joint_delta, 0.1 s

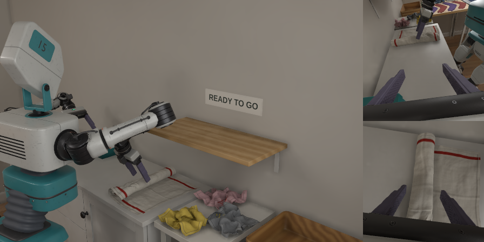R joints 116 41 -126 134 -117 72 112, 427 -195 100, 45 -11 -89, -24 -97 0, 90. L joints 74 52 -63 71 -49 93 -81, 496 205 220, -18 -80 -57, -97 22 -1, 100. Torso joints 301. Base. Camera -827 -1206 839, 81 51 -29, 53 -85 -1

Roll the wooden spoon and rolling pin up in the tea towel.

R471499492483464494502500 L501500500500500501500500 B500500500
